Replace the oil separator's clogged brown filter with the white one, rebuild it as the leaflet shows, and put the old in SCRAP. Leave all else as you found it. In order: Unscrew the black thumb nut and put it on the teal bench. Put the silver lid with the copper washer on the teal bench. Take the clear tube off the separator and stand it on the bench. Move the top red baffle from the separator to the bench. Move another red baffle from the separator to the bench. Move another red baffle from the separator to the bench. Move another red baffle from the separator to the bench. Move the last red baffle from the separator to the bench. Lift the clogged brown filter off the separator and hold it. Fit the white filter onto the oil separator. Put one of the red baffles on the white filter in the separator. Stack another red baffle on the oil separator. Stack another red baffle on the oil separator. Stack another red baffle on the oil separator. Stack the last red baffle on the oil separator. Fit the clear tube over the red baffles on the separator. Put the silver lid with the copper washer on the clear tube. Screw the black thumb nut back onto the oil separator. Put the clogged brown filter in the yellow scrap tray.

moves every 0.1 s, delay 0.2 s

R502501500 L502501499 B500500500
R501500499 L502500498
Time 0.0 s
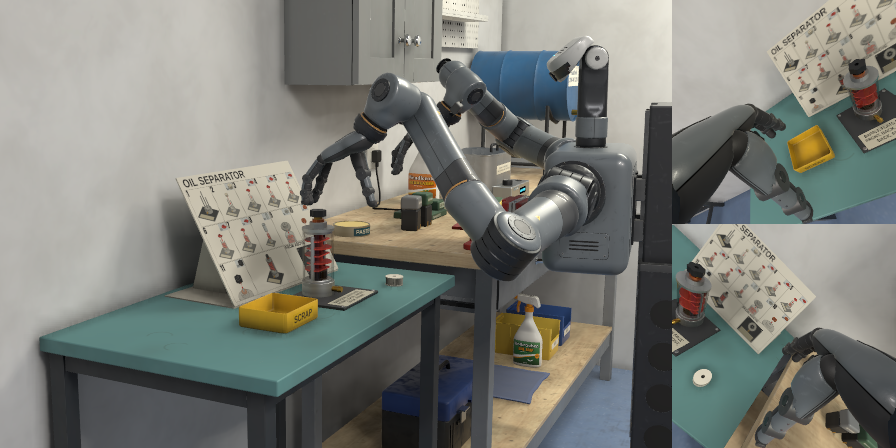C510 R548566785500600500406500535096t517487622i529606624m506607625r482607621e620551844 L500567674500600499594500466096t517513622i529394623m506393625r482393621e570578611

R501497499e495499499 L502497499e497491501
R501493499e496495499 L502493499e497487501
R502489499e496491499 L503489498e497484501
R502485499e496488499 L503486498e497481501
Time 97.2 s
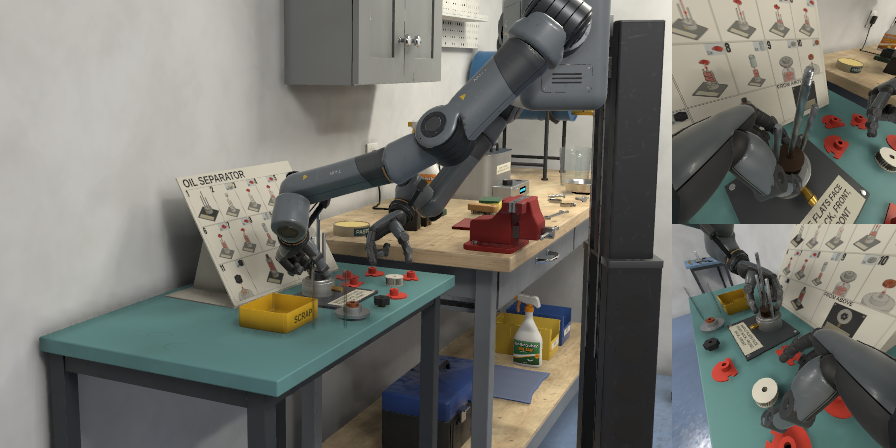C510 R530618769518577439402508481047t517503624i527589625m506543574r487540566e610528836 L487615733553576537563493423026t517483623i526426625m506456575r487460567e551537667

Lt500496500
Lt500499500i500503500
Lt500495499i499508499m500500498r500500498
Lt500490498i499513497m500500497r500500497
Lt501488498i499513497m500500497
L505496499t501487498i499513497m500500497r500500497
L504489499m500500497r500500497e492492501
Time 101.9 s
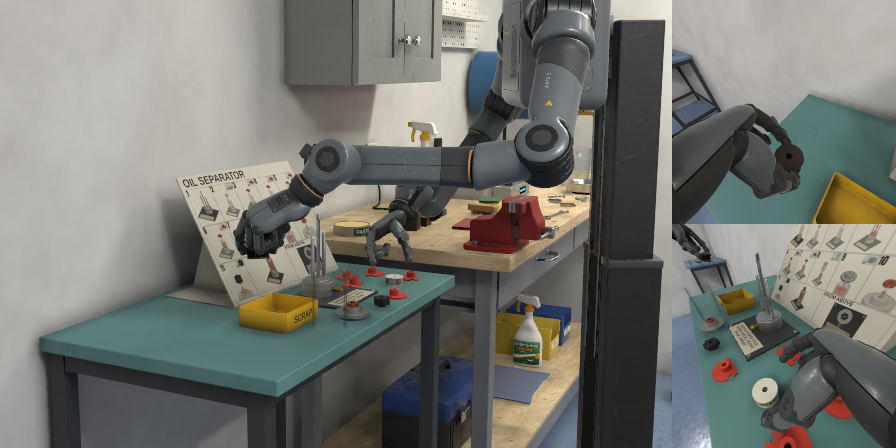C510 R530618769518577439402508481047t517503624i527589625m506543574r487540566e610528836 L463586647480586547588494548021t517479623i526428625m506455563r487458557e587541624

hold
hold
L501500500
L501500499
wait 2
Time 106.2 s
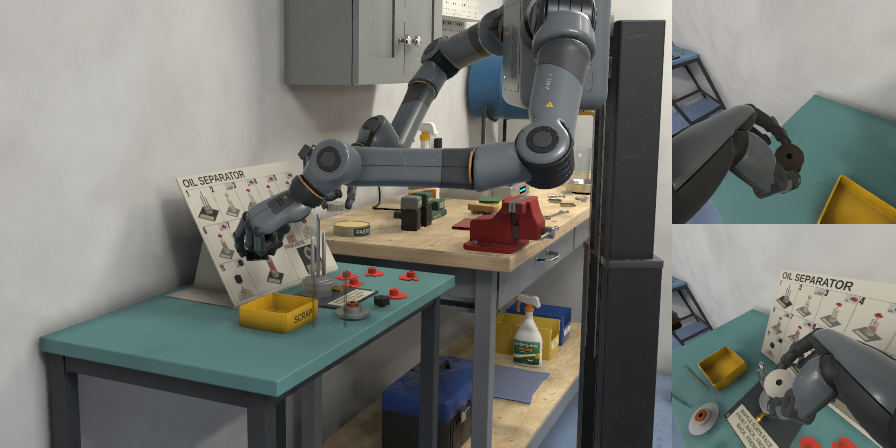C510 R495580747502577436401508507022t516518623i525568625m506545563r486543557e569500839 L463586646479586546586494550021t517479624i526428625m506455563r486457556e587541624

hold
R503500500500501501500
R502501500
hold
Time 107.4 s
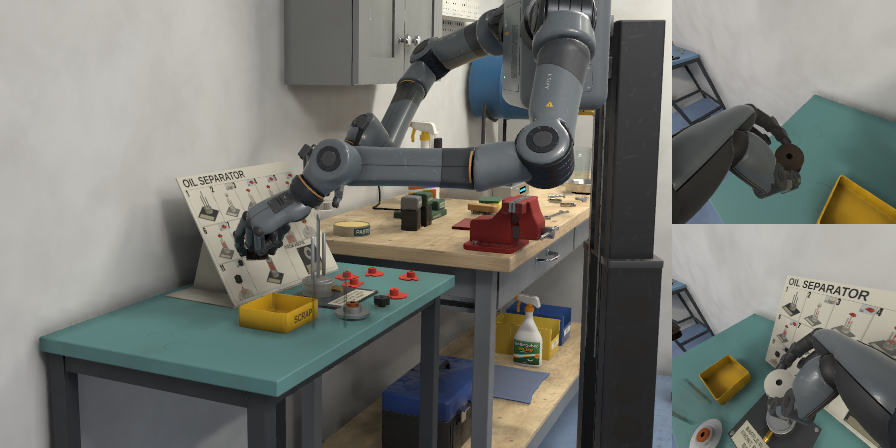C510 R489579739501577436401507508022t516518623i525568625m506545563r486543557e562501834 L463586646479586546586494550021t517479624i526428625m506455563r486457556e587541624

R502502501
R503503501
R502505501
R501507500e493502493
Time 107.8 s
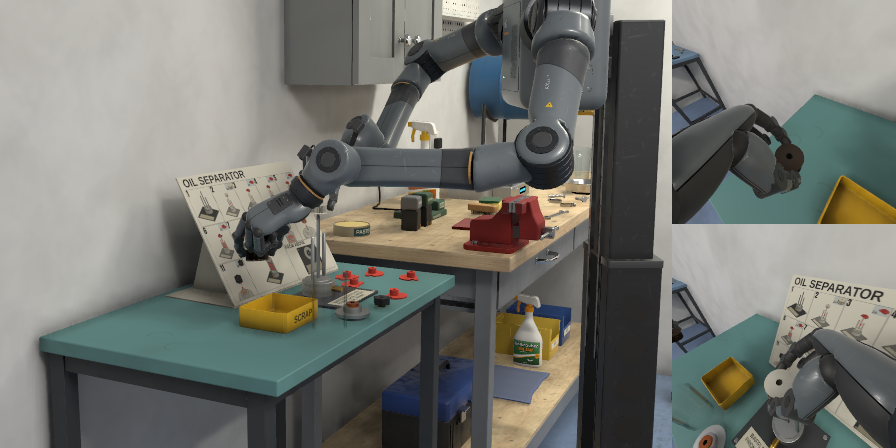C510 R487580736501577436401507508022t516518623i525568625m506545563r486543557e559502831 L463586646479586546586494550021t517479624i526428625m506455563r486457556e587541624

hold
Rt504515498
Lt501487497i499512498
hold
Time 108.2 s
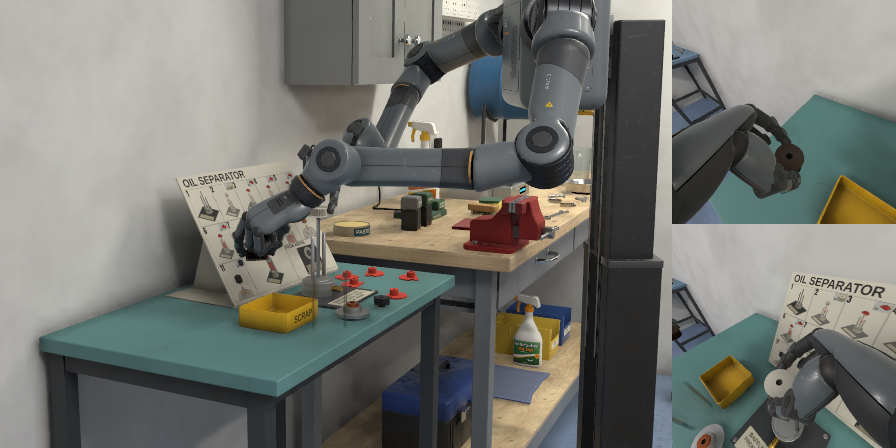C510 R487582736501577436401507508022t516518623i525568625m506545563r486543557e559503831 L463586646479586546586494550021t517479624i526428625m506455563r486457556e587541624

R502502500
R502507500500500499500
R502512500
R502509500500500499500
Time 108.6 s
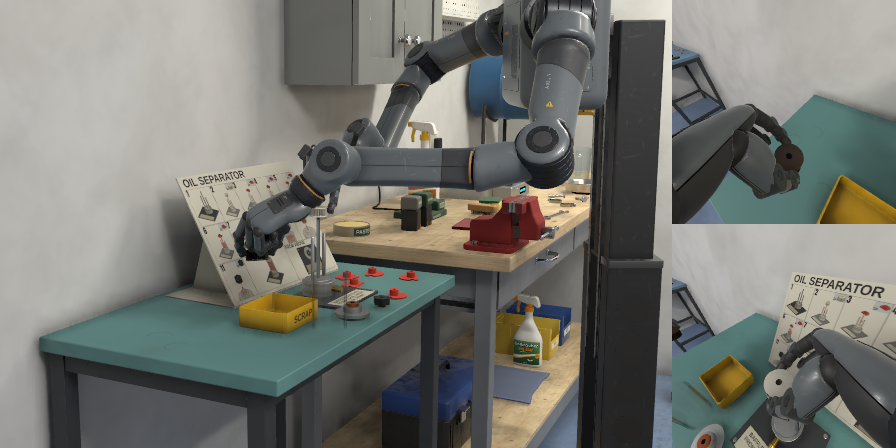C510 R487582736501577436401507508022t517518624i525568625m506545563r486543557e559503831 L463586646479586546586494550021t516478623i526427625m506455563r486457556e587541624

hold
hold
R502512500
R502525500
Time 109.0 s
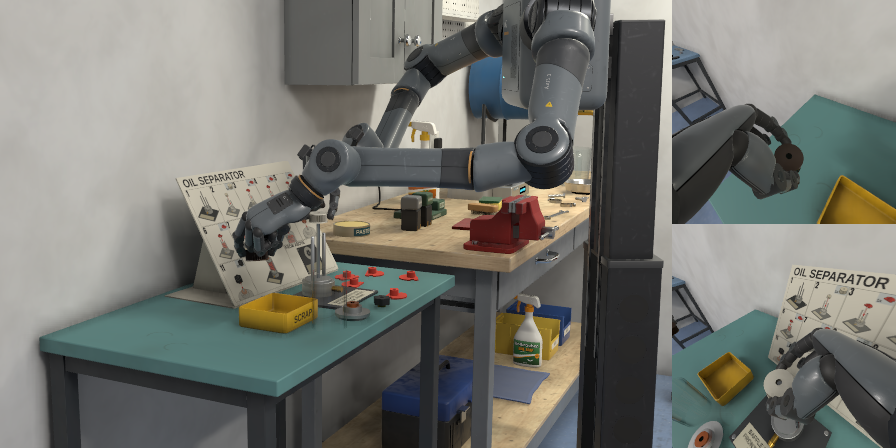C510 R487585736502577436401509508022t518518624i525568625m506545563r486543557e559505830 L463586646479586546586494550021t516478623i526427625m506455563r486457556e587541624

R502536500
R501544500
R502547500
R502544499
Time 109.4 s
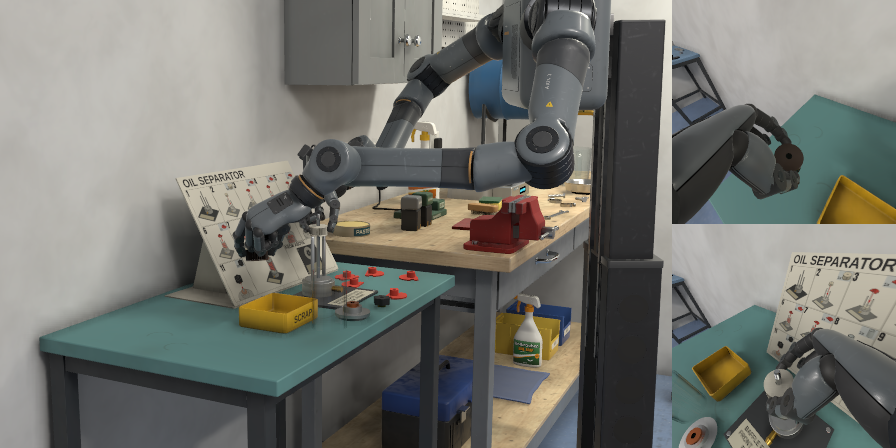C510 R487595736502577436401509507022t518518624i525568625m506545563r486543557e561514827 L463586646479586546586494550021t516478623i526427625m506455563r486457556e587541624

R502535500t502514498
R502523500
R502512500 Lt504488498i499513497
hold
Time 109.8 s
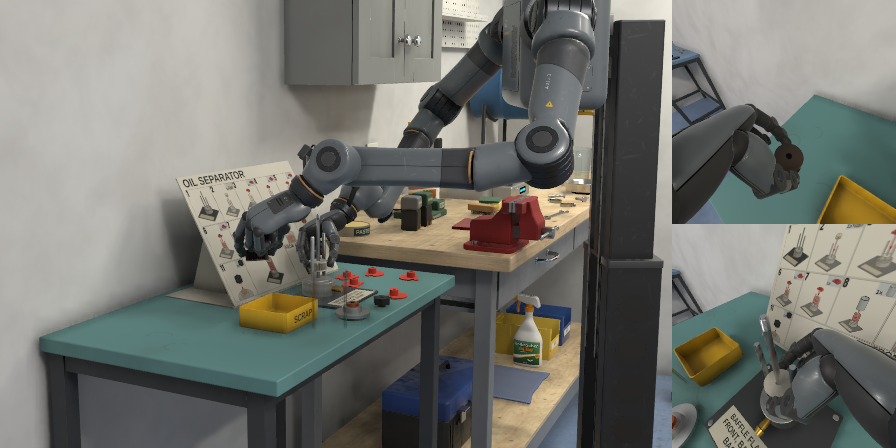C510 R487613736502577436401509507022t517518624i525568625m506545563r486543557e568530819 L463586646479586546586494550021t516478623i526427625m506455563r486457556e587541624

hold
hold
hold
hold
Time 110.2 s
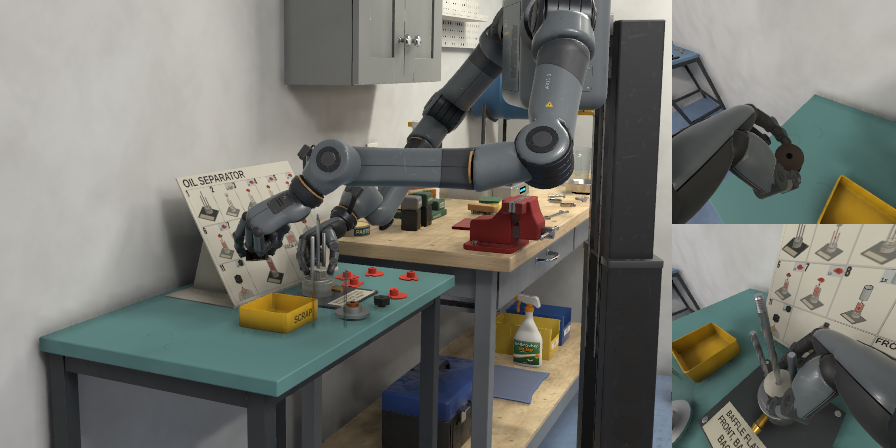C510 R487616736502577436401509507022t517518624i525568625m506545563r486543557e569533818 L463586646479586546586494550021t518479623i526428625m506455563r486457556e587541624

R501500500
hold
R501500500 Lt501487497
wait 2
R501501499t501507499i499493499
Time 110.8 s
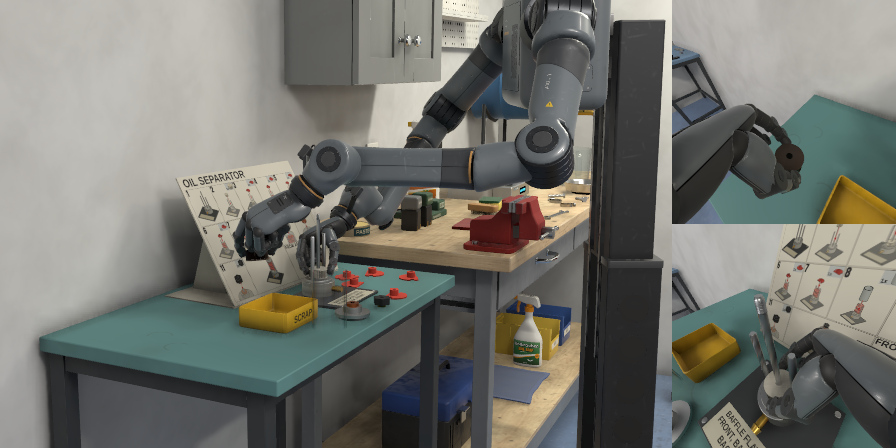C510 R487616736502577436401509507023t517518624i525568625m506545563r486543557e569533818 L463586646479586546586494550021t517479623i526428625m506455563r486457556e587541624

Rt500501500i500500501
R502501500t500499500i500501500
Rt500499500i500502500
Rt500498500i500502499
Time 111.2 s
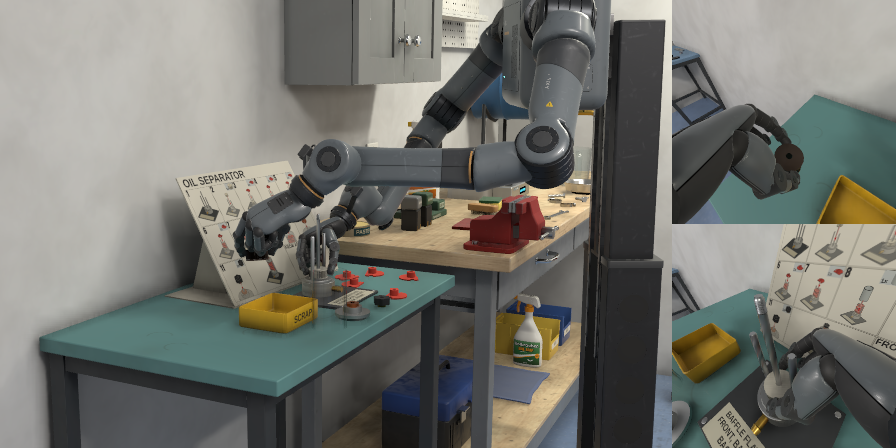C510 R487616736502577436401509507024t516517624i525569626m506545563r486543557e569533817 L463586646479586546586494550021t517479623i526428625m506455563r486457556e587541624

R502500501t500497500i500503500
R505495507t501493500i501510500m500499504r500499504
R509490515t501495500m500498507r500499505
R516486523500499500500t500499500m500498507r500499505
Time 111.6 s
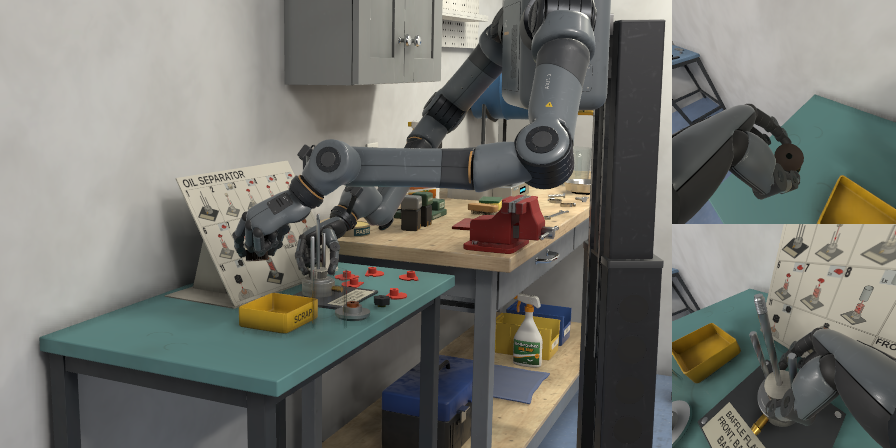C510 R487616736502577436401509507028t516514624i526572625m506545563r486543557e569533818 L463586646479586546586494550021t517479623i526428625m506455563r486457556e587541624

R521485529500496500500m500500507r500499505
R528492532500492500500r500499505
R534500532500488500500m500501503r500499504
R538506531501485500500m500500502
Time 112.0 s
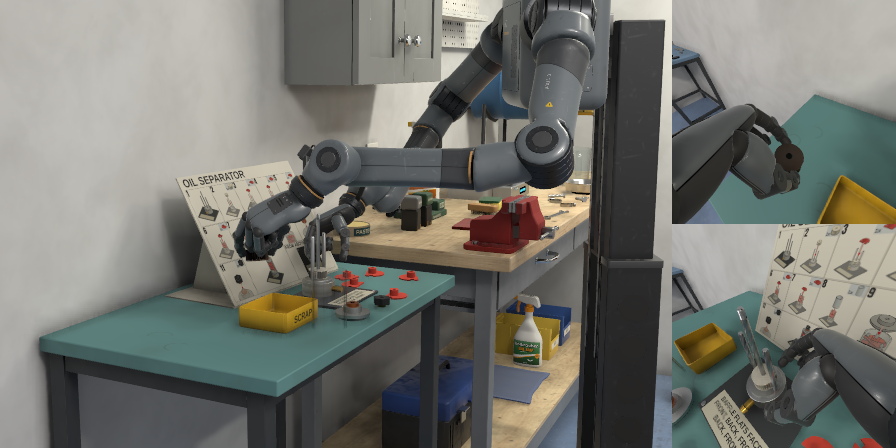C510 R494610747504577437400509503034t517511624i527580625m506543572r487541563e574527827 L463586646479586546586494550021t517479623i526428625m506455563r486457556e587541624

R538508531501484500500e516495511
R538509530501484499500e515496508
R539509530501484499500
R539509531501484500500
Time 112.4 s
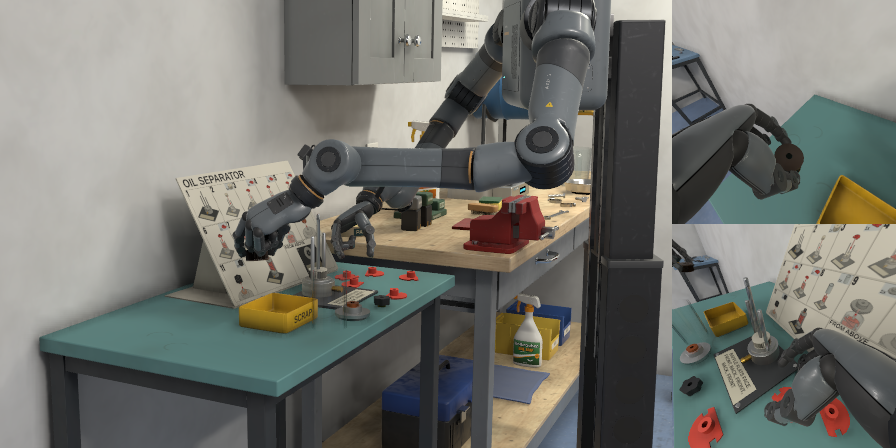C510 R511612761518578441402509481034t517512624i527580625m506544575r487540566e585522836 L463586646479586546586494550021t517479623i526428625m506455563r486457556e587541624

R538509531501484500500
R536508529501484499500
R533507526501486499500
R526506520501489499500
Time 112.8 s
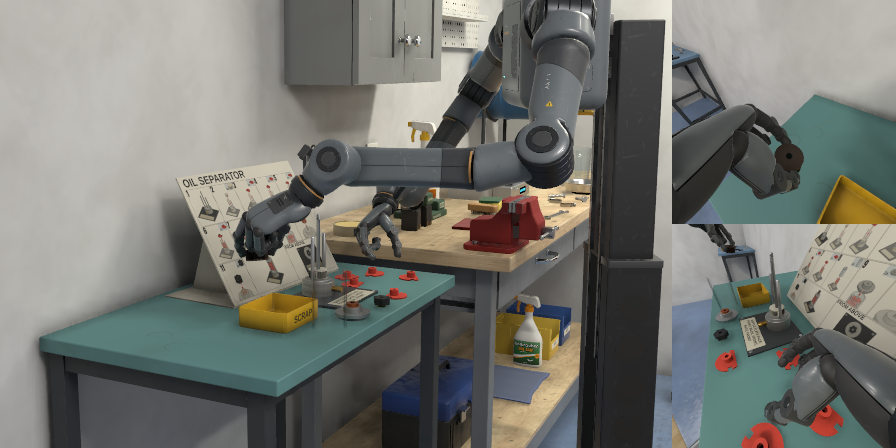C510 R528615775532580449410510458034t517512624i527580625m506544575r487540566e594519841 L463586646479586546586494550021t517479623i526428625m506455563r486457556e587541624

R517503512500493500500
R509502506
hold
hold
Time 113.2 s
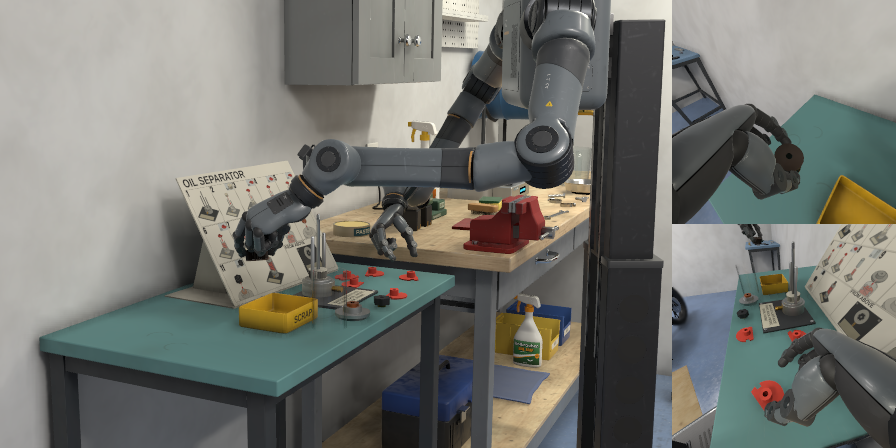C510 R538617783540580455417511446034t517512624i527580625m506544575r487540566e597516843 L463586646479586546586494550021t517479623i526428625m506455563r486457556e587541624

hold
hold
R502501500
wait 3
R508508494500501500500t500505500i499495500
R514516489500502500500
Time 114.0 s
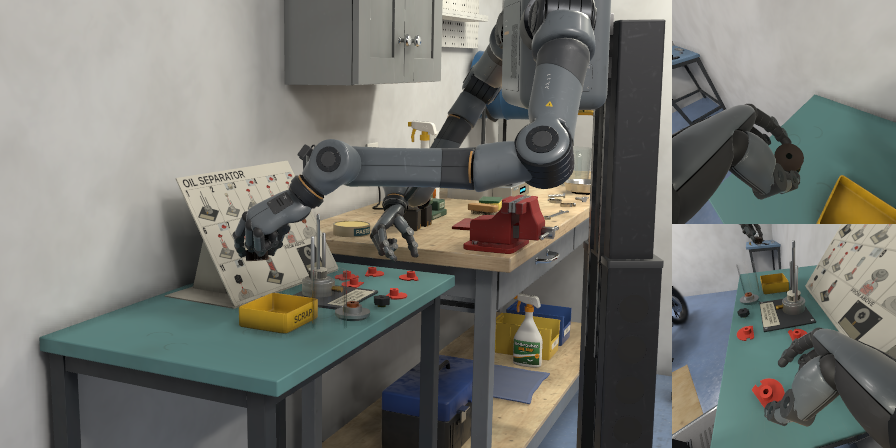C510 R538617783540580455417511446034t517512624i527580625m506544575r487540566e597516843 L463586646479586546586494550021t517479623i526428625m506455563r486457556e587541624

R512519490500502500500i499495500
R508519494500502500500t500504500i499494500
R504513497t500504500i499494500
R502506499t500504500i499494500
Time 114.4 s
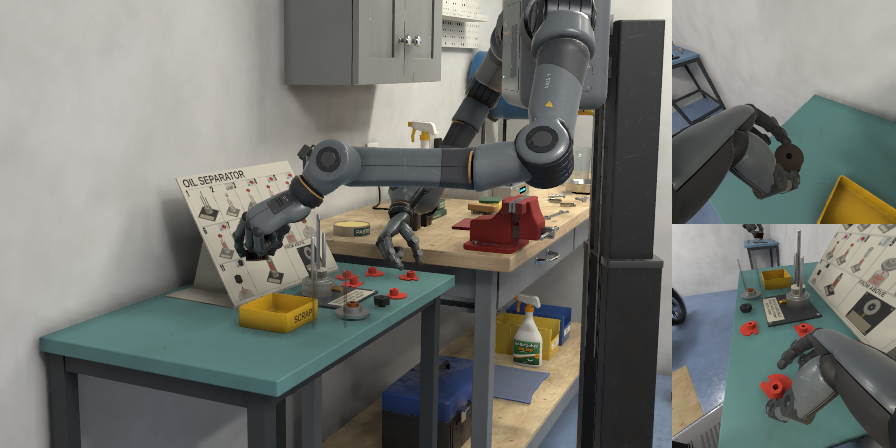C510 R541623779539579454416511448027t517516624i526576625m506544575r487540566e599520841 L463586646479586546586494550021t517479623i526428625m506455563r486457556e587541624

Rt500504500i499494500
Rt500505500i499494500
Rt500505500i499494500
Rt500505500i499494500
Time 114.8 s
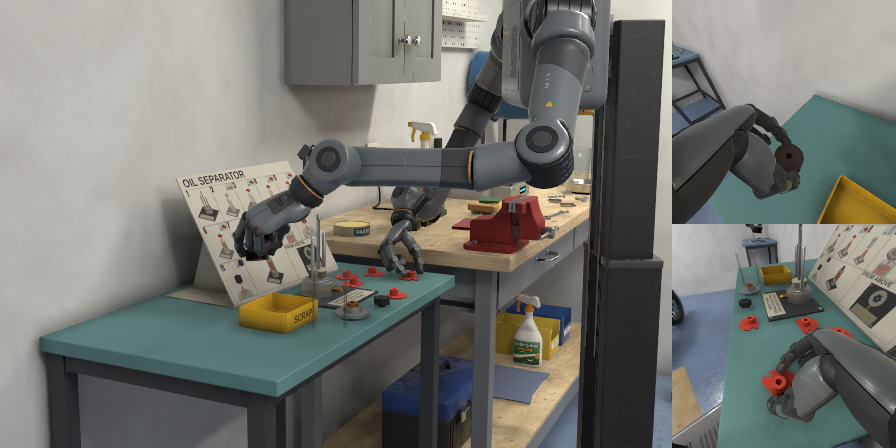C510 R542626778539579453415511448019t517520624i525568625m506544575r487540566e599523839 L463586646479586546586494550021t517479623i526428625m506455563r486457556e587541624

Rt500505500i499494500
Rt500505500i499493500
Rt500505500i499493500
Rt500503499i499496498
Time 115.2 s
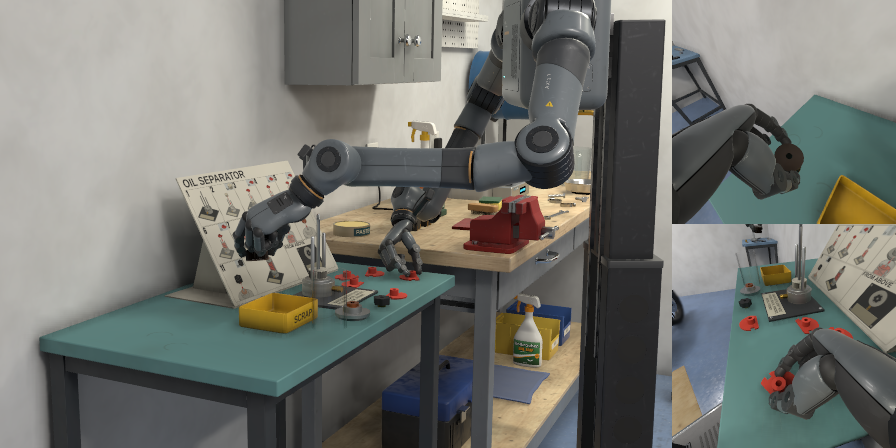C510 R542626778539580453415511448010t517526624i525561625m506544575r487540566e599523839 L463586646479586546586494550021t517479623i526428625m506455563r486457556e587541624

Rt501509498i499491496m500500498r500500499
Rt502514496i499487494m500500497r500500497
Rt502515495i499486494
R501501500t503516495i499485494m500500497r500500497
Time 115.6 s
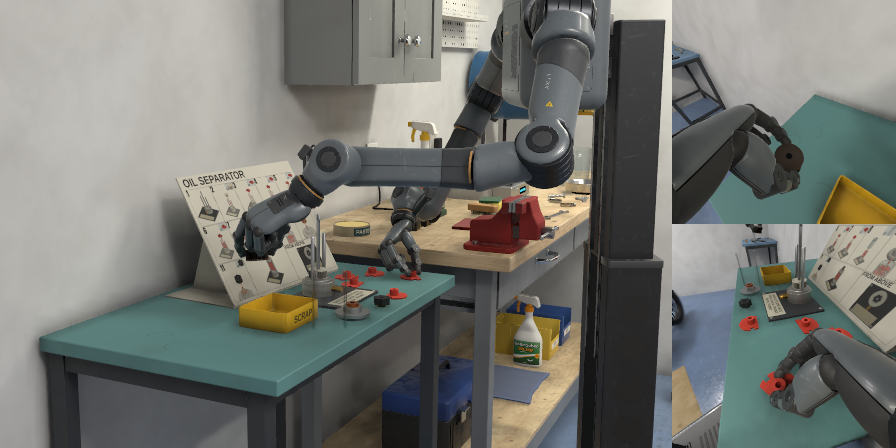C510 R542626778539580453415511448007t516527624i524558625m506544575r487540566e599523839 L463586646479586546586494550021t517479623i526428625m506455563r486457556e587541624

Rt503515496m500500497r500500497
R502499500m500500497
R502490500t503510498i499489496m500500497r500500497
R501479500t504506499i500493498m500500497r500500497
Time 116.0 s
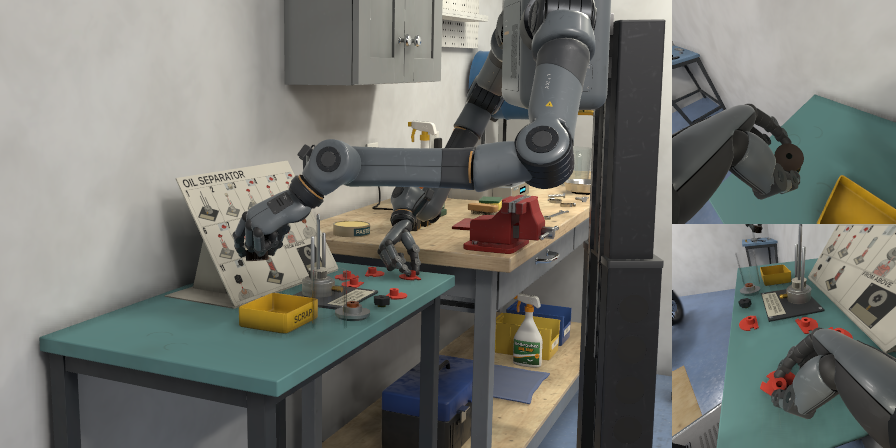C510 R542626778539579453415511448005t515529623i524558625m506544571r487540562e599523839 L463586646479586546586494550021t517479623i526428625m506455563r486457556e587541624

R495468497500503500500m500500497
R488463493500506500500m500500497r500501498
R478465486500511500500t502507499i499491497m500501498
R468469480500516500500r500501499
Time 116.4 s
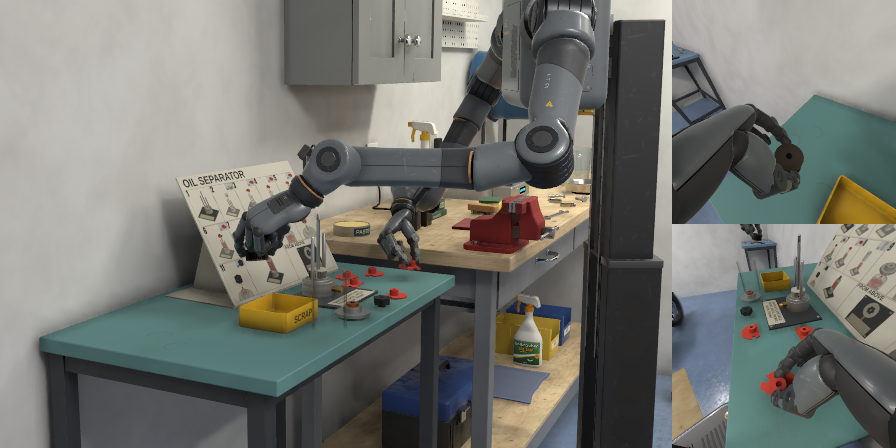C510 R541617778538580453414511450006t516529623i524558625m506544567r487540559e600516843 L463586646479586546586494550021t517479623i526428625m506455563r486457556e587541624

R464472477500517500500t502509498m500501499r500501499
R463471476500518500500t502511497i499489496r500501499
R462471477500518500500t503512497i499488496m500500499
R463472477500518500500t503513497i499486495 Lt503488498
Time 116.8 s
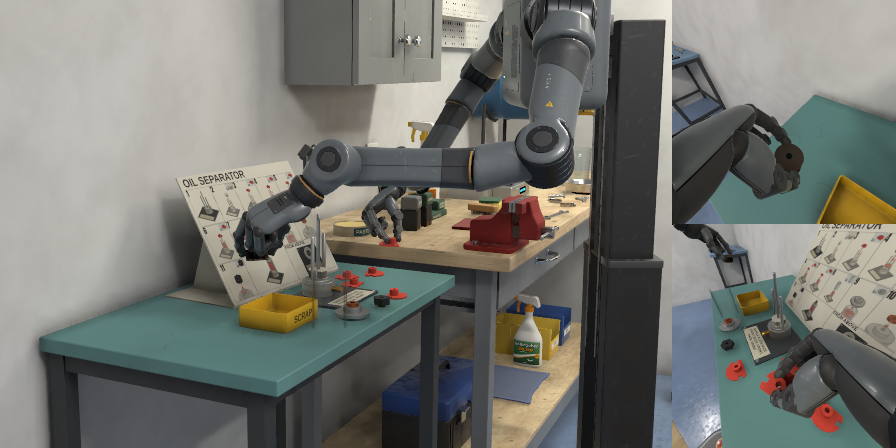C510 R527603770527580446405512469007t516528624i524558625m506545565r487542557e595509845 L463586646479586546586494550021t517479623i526428625m506455563r486457556e587541624

R463471476499518500500t504514496i499485494
R463472477500518500500t504515496i499484493
R464474478501515500500e456483482
R467477480501511500500i499485494e462488481
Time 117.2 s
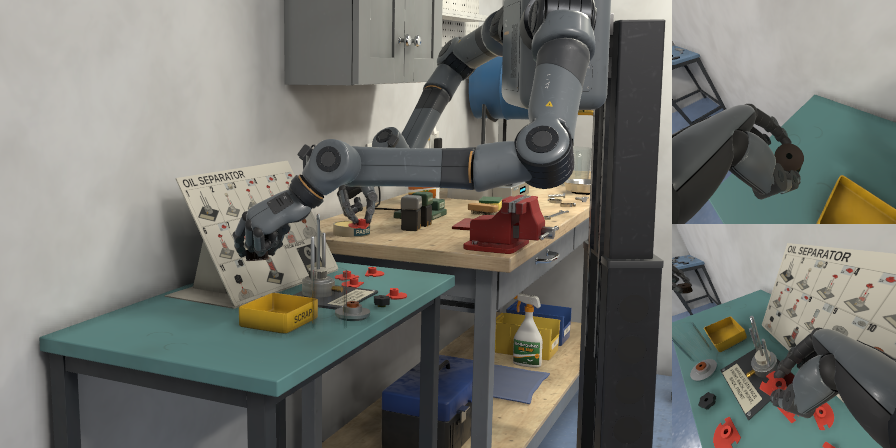C510 R509590759511579440401512497006t516529623i524558625m506545564r486542557e579499844 L463586646479586546586494550021t517479623i526428625m506455563r486457556e587541624

R475484483500506501500e469494482
R483490488500502501500t503510498i499489496m500500499
R492495495t503507499i499493498
R499499499m500500501
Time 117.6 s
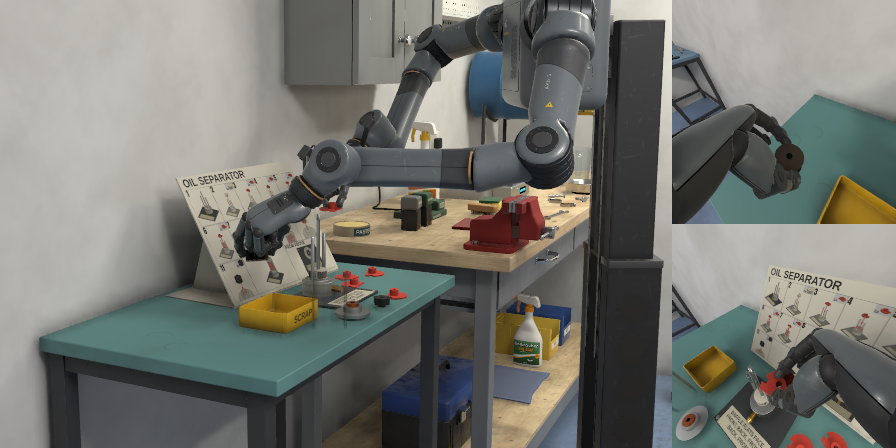C510 R493580750501580440402512514006t516529623i524557625m506545564r486542557e565493838 L463586646479586546586494550021t518479623i526428625m506455563r486457556e587541624

Rr500500501
Ri499492497
hold
hold
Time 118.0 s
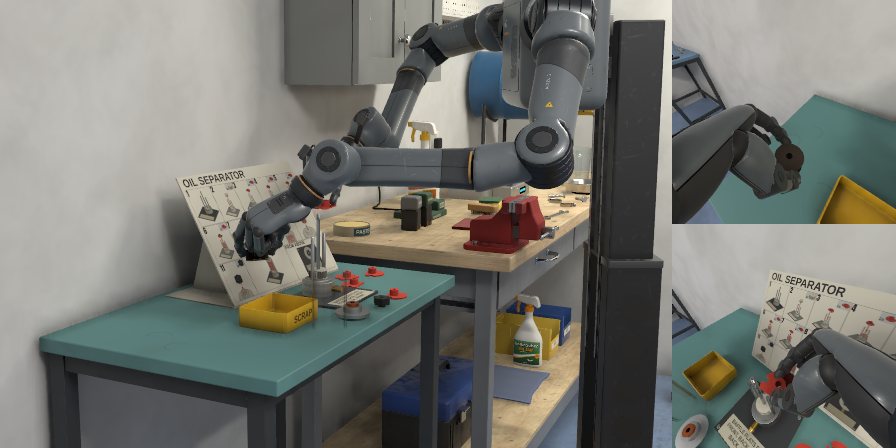C510 R491579749500580440402511515007t517528624i524558626m506545564r486542557e563492837 L463586646479586546586494550021t518479623i526428625m506455563r486457556e587541624

R499501493
R497501486
R496502480
R495502477
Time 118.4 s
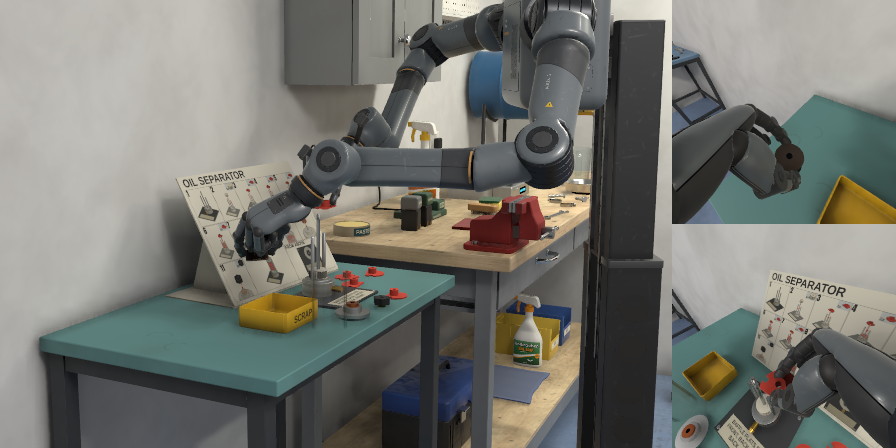C510 R490579748500580440402511515007t517528624i524558625m506545565r487542558e562492836 L463586646479586546586494550021t518479623i526428625m506455563r486457556e587541624

R495501479
R497501485
R500502492
R501502498
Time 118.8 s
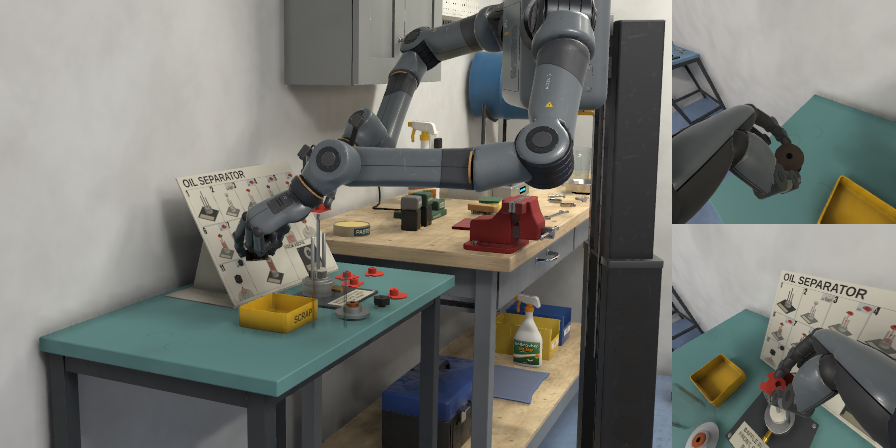C510 R487579739500580440402511514007t517528624i524558625m506545565r487542558e556495831 L463586646479586546586494550021t518479623i526428625m506455563r486457556e587541624

R502503501
R502504501
R502505500
R502506500
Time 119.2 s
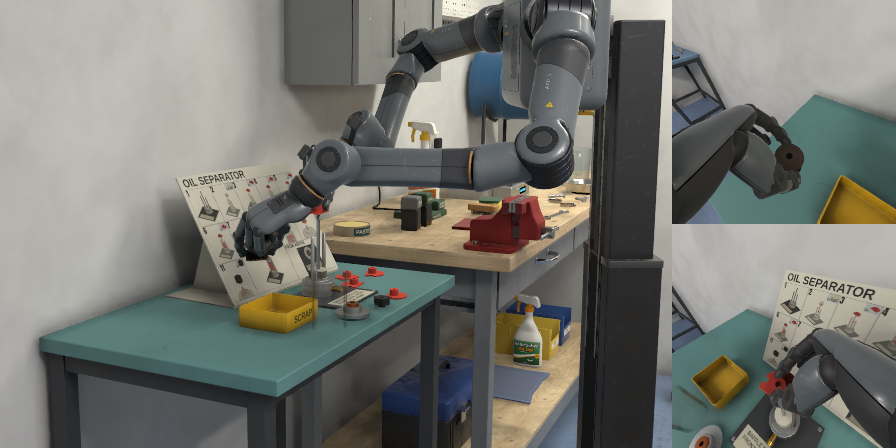C510 R487580737500580440402511515007t517528624i524558625m506545565r487542558e555496829 L463586646479586546586494550021t518479623i526428625m506455563r486457556e587541624

hold
hold
hold
R502501500
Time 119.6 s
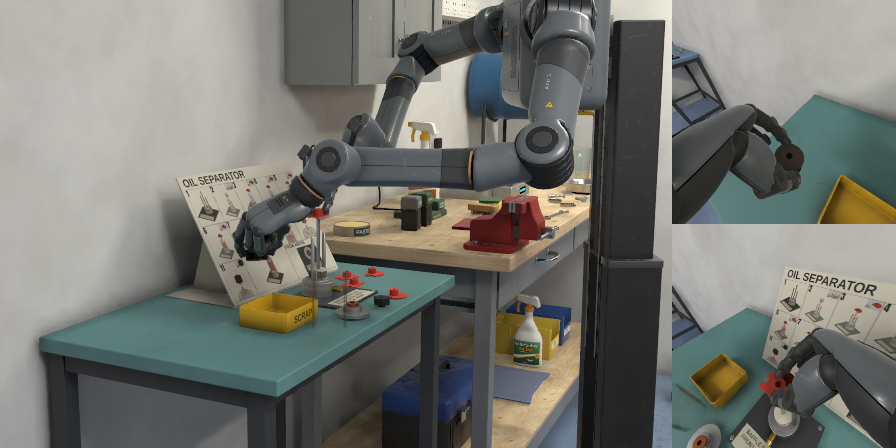C510 R487582737500580440402511515007t517528624i524558625m506545565r487542558e555497829 L463586646479586546586494550021t518479623i526428625m506455563r486457556e587541624

hold
R501504500
R501510501499500500500e495507493
R502511501
Lt501487497
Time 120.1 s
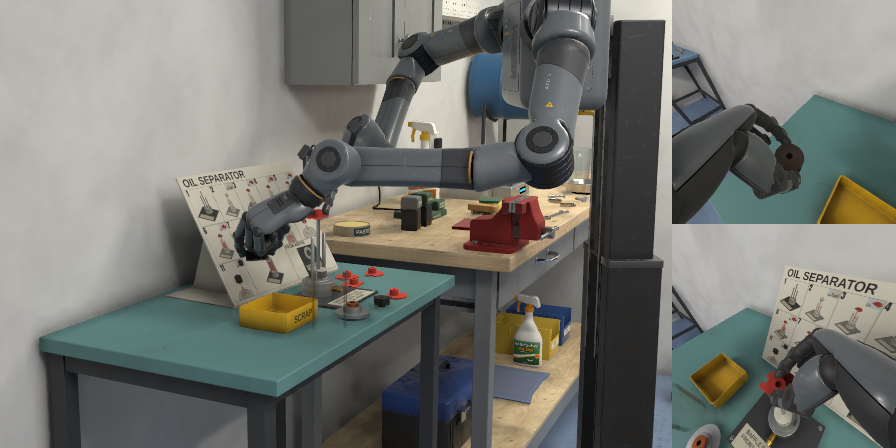C510 R487583737500580439402511514007t517528624i524558625m506545565r487542558e555498829 L463586646479586546586494550021t518479623i526428625m506455563r486457556e587541624

hold
hold
R502511500500502500500
R502521500499503499500
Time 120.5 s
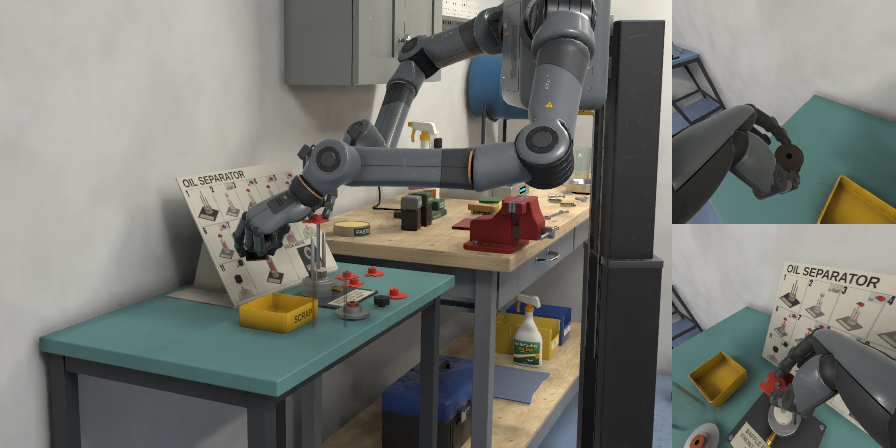C510 R487585737500579439402511514007t517528624i524558625m506545565r487542558e555500828 L463586646479586546586494550021t517479623i526428625m506455563r486457556e587541624

R502528500e504531490
R501533501500501500500e505534487
R502538501e504534483
R501539500e505533481
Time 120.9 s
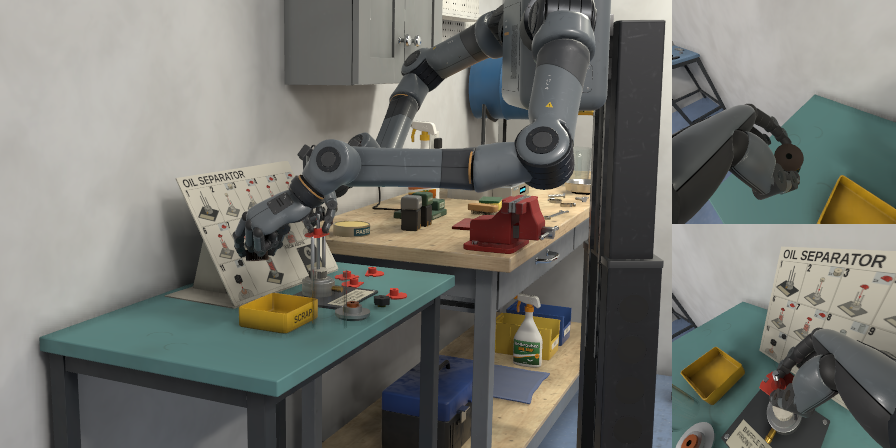C510 R487595737500579438402513517007t517528624i524558625m506545565r487542558e557508827 L463586646479586546586494550021t516479623i526428625m506455563r486457556e587542624

R502532500e504528482
R502522501t502510498i499491497e502519486
R502511501t502508498i499493497
hold
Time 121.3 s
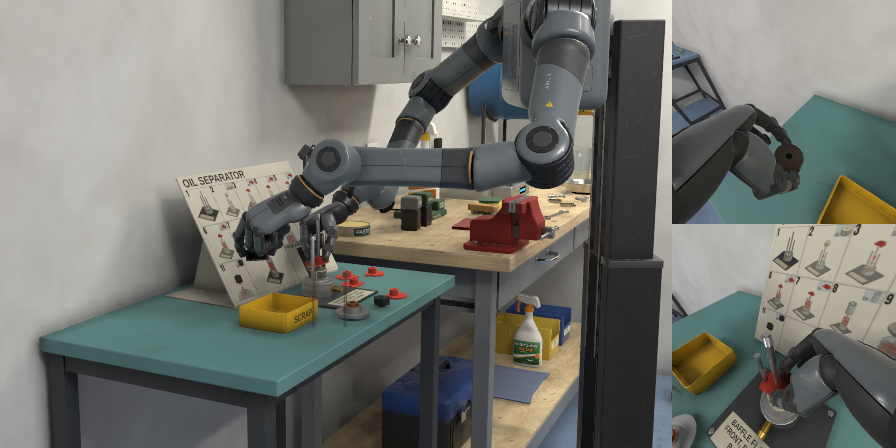C510 R487609737499579438402513517007t517528624i524558625m506545565r487542558e561521822 L463586646479586546586494550021t516479623i526428625m506455563r486457556e587541624

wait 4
R501500501
hold
Lt503488498
hold
hold
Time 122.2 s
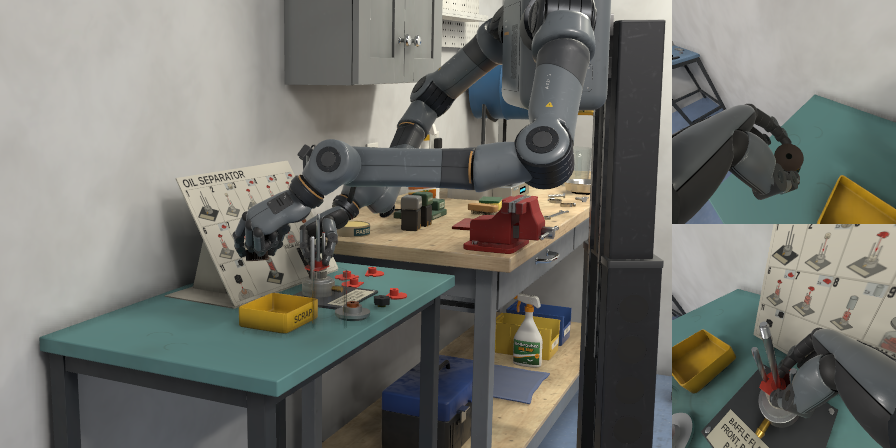C510 R487611737499579438402512517007t517528624i524558625m506545565r487542558e562523821 L463586646479586546586494550021t516479623i526428625m506455563r486457556e587541624

R501501501t501504499i500496499
R501502501t500501500i500501500
Rt500499500
R502501502t500499500i500502500
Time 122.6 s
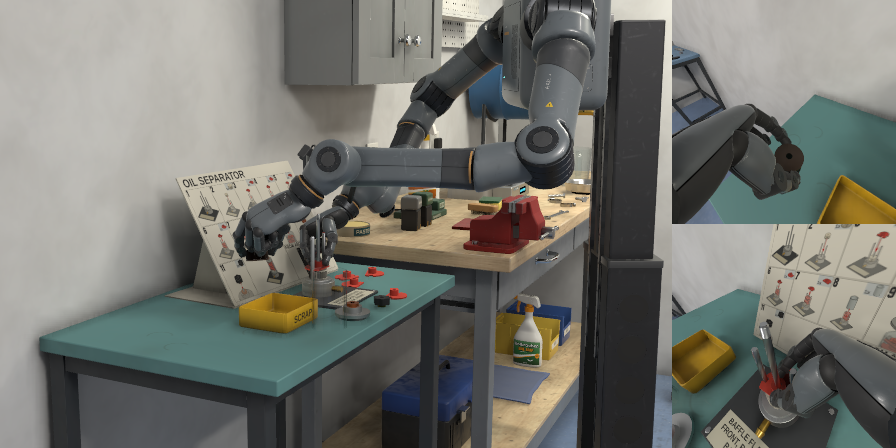C510 R487611737499579439402512517007t517528624i524558625m506545565r487542558e562523821 L463586646479586546586494550021t517479623i526428625m506455563r486457556e587541624

R506499509t500498500i500502500
R511497519t500498500i500503500
R517497530500498501500t500493500i501510500m500499504r500499503
R521498538500495501500t500490500i501514500m500500506r500499505
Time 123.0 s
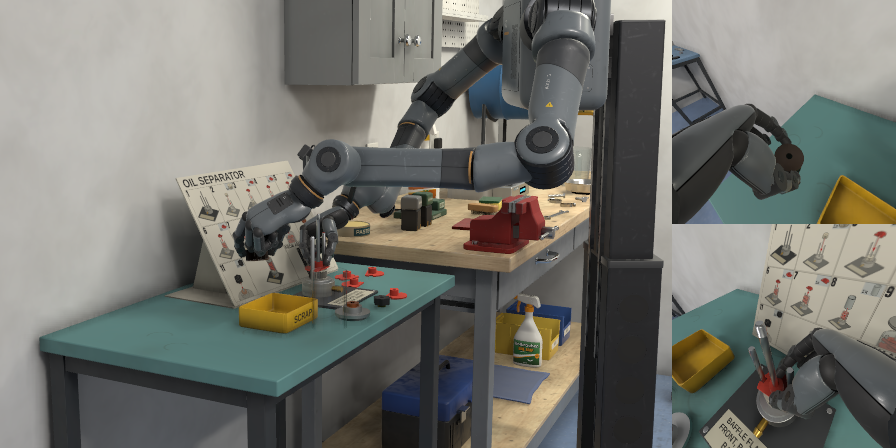C510 R487611739499579439402512517010t517526624i525560625m506545565r487542558e563523822 L463586646479586546586494550021t517479623i526428625m506455563r486457556e587541624

R523502542500490500500t500493500i501512500m500500506r500499505
R524507546500486500500m500500506r500499505
R524509546500485500500r500499504
R523510547500484500500m500499503r500499503
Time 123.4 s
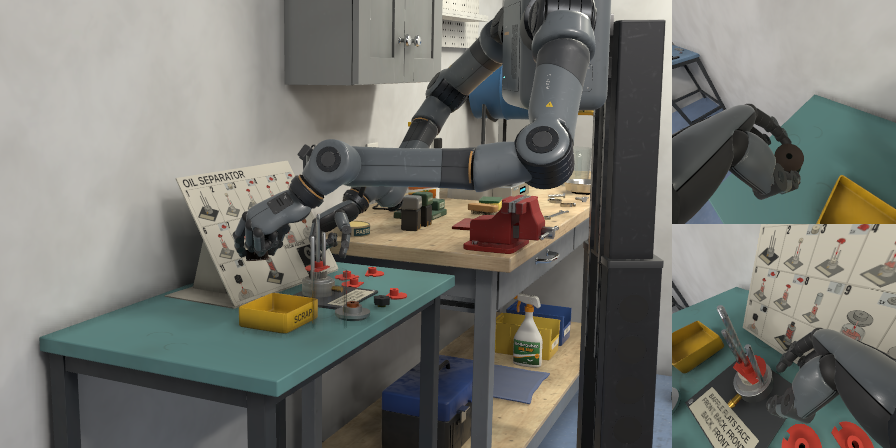C510 R496610754503579439401512510025t517518624i526573625m506544570r487541562e574521832 L463586646479586546586494550021t517479623i526428625m506455563r486457556e587541624

R523509546500484501500t500501500m500500502e516506503
R524509545500484501500r500500501e511505501
R523509543500484500500e503503499
R521508540500485500500
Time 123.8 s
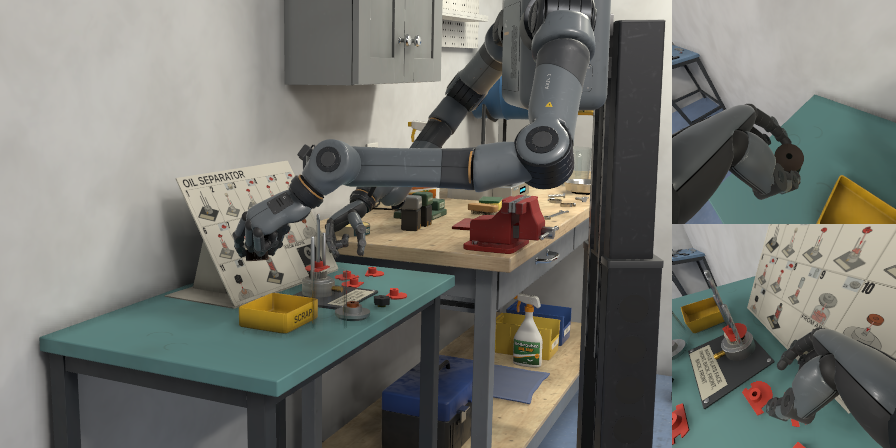C510 R506614775517580442402511486026t516517624i526575625m506544574r487540566e587521838 L463586646479586546586494550021t517479623i526428625m506455563r486457556e587541624

R517507530500489500500
R510504519500493500500
R506502509
hold
